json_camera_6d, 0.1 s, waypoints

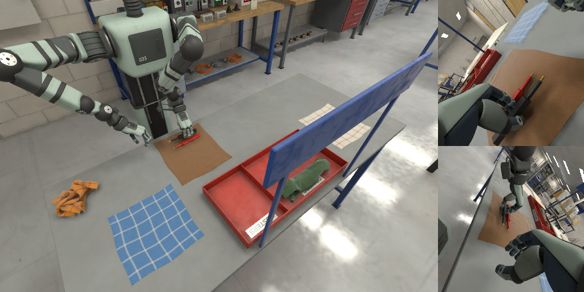R -344 -21 991, 0 69 72, 100 -5 4, 29, tips 13 19 104, 18 60 106, 3 60 105, -10 60 102. L -168 -54 1090, 0 69 72, -51 -62 59, 14, tips 13 -23 104, 17 -49 106, 4 -50 105, -11 -50 102. Base. Camera 770, -1 -69 -72
{"right": {"position": [-0.344, -0.021, 0.991], "rotation": [-0.063, -0.718, 0.693, 0.998, -0.049, 0.040], "gripper": 0.029, "thumb": [0.013, 0.019, 0.104], "index": [0.018, 0.060, 0.106], "middle": [0.003, 0.060, 0.105], "ring": [-0.010, 0.060, 0.102]}, "left": {"position": [-0.168, -0.054, 1.090], "rotation": [-0.857, 0.373, -0.354, -0.515, -0.617, 0.595], "gripper": 0.014, "thumb": [0.013, -0.023, 0.104], "index": [0.017, -0.049, 0.106], "middle": [0.004, -0.050, 0.105], "ring": [-0.011, -0.050, 0.102]}, "base": [0.000, 0.000, 0.000]}

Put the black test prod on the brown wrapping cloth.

{"right": {"position": [-0.344, -0.021, 0.991], "rotation": [-0.063, -0.718, 0.693, 0.998, -0.049, 0.040], "gripper": 0.029, "thumb": [0.013, 0.019, 0.104], "index": [0.018, 0.060, 0.106], "middle": [0.003, 0.062, 0.105], "ring": [-0.010, 0.060, 0.102]}, "left": {"position": [-0.170, -0.051, 1.093], "rotation": [-0.853, 0.377, -0.361, -0.522, -0.613, 0.593], "gripper": 0.000, "thumb": [0.013, -0.044, 0.097], "index": [0.017, -0.037, 0.101], "middle": [0.004, -0.046, 0.104], "ring": [-0.011, -0.046, 0.101]}, "base": [0.000, 0.000, 0.000]}
